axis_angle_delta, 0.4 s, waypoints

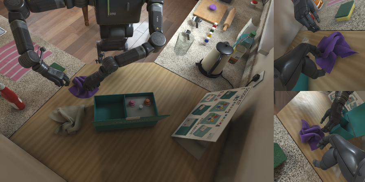R 394 -396 70, 0 0 -100, 32 95 0, 44, tips 15 17 124, 24 76 125, 7 77 125, -10 40 66, -21 39 60. L 432 -220 43, 0 -1 -100, -17 99 -1, 44, tips 15 -17 124, 24 -76 125, 6 -76 125, -10 -40 66, -22 -39 59. Base. Camera 1045 -199 988, -49 22 -85, 22 97 12

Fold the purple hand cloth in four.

right position: 0.0 0.0 0.0; gripper: 4.4; thumb: 0.0 0.0 0.0; index: 0.0 0.0 0.0; middle: 0.0 0.0 0.0; ring: 0.0 0.0 0.0; little: 0.0 0.0 0.0
left position: 0.4 0.1 -0.7; rotation: -0.08 0.01 1.00 6.7; gripper: 4.3; thumb: 0.0 -0.1 0.0; index: 0.0 0.1 0.0; middle: 0.0 0.1 0.0; ring: 0.0 -0.1 -0.1; little: 0.1 0.0 -0.1
base: 0.0 0.0 0.0
